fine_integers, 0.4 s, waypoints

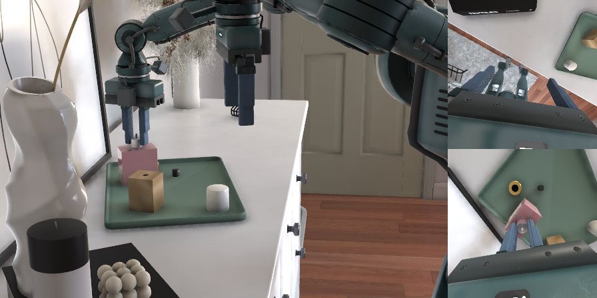R 551 -474 1058, 0 -1 -100, -87 49 -1, 23. L 415 -38 1217, 0 0 -100, 0 -100 0, 110. Base. Camera 598 1008 1467, -15 -95 -28, -99 16 -2
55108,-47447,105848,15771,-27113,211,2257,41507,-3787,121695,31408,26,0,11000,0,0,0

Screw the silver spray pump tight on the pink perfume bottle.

55108,-47445,105847,15768,-27122,219,3657,41506,-3792,121700,31408,25,5,11000,4,1,2
